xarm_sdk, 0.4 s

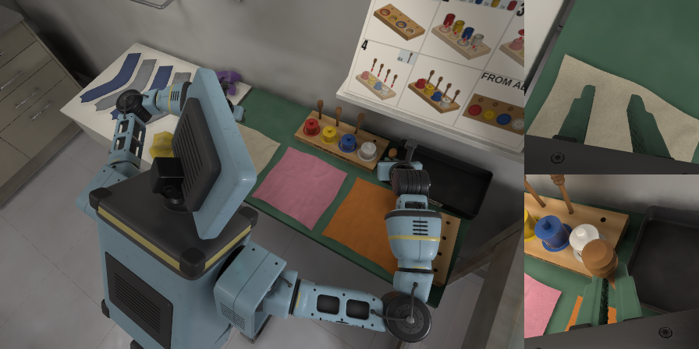R 615 -382 940, 64 36 -68, 49 -87 0, 9. L 565 184 899, 42 9 -90, 21 -98 0, 34. Base. Camera 22 -441 1813, 35 38 -85, 54 -83 -15
right.set_servo_cartesian([614.8, -382.5, 939.8, 179.9, -47.5, 29.3])
right.set_gripper_position(67)
left.set_servo_cartesian([564.8, 184.5, 898.5, -179.8, -25.4, 12.1])
left.set_gripper_position(266)
base.move(0.0, 0.0, 0.0)

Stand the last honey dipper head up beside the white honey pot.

right.set_servo_cartesian([664.2, -343.3, 939.3, 180.0, -47.4, 34.2])
right.set_gripper_position(42)
left.set_servo_cartesian([564.8, 184.5, 898.0, -179.8, -25.4, 12.1])
base.move(0.1, -0.1, 0.0)
